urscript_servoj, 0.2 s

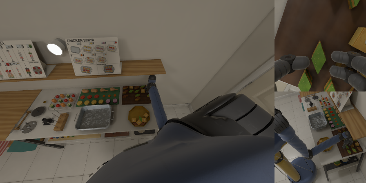R joints 6 7 18 99 18 -107 -33, 641 -496 44, 0 0 -100, 100 -5 0, 38, tips 0 -31 158, 15 29 160, -15 29 159. Torso joints 930. Base. Head -29 52. Camera 121 -42 949, 54 -30 -79, -48 -88 0
servoj([0.1084, 0.1296, 0.3063, 1.7203, 0.3158, -1.8734, -0.5718])
rq_move(192)
set_thumb([0.000, -0.031, 0.158])
set_index([0.015, 0.029, 0.160])
set_middle([-0.015, 0.029, 0.159])
set_torso([0.930])
set_base([0.000, 0.000, 0.0000])
set_head([-0.5002, 0.8996])

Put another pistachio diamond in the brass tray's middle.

servoj([0.1034, 0.1268, 0.3115, 1.7208, 0.3151, -1.8681, -0.5762])
rq_move(200)
set_thumb([0.000, -0.028, 0.158])
set_index([0.015, 0.028, 0.160])
set_middle([-0.015, 0.028, 0.159])
set_base([0.000, 0.000, -0.0002])
set_head([-0.4984, 0.8998])
